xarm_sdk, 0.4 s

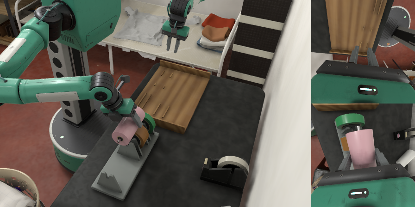R 575 -399 186, 27 30 -91, 93 15 33, 66. L 492 65 225, -10 -1 -100, -98 -15 10, 26. Camera 1030 -1030 992, -36 64 -67, 86 51 3
right.set_servo_cartesian([574.9, -399.2, 185.5, 160.2, -14.1, 104.2])
right.set_gripper_position(507)
left.set_servo_cartesian([492.1, 65.0, 225.1, 174.3, 0.1, -81.4])
left.set_gripper_position(199)

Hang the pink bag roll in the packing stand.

right.set_servo_cartesian([586.1, -471.5, 167.4, 162.8, -14.0, 103.6])
right.set_gripper_position(430)
left.set_servo_cartesian([492.2, 65.1, 225.1, 174.3, 0.1, -81.4])
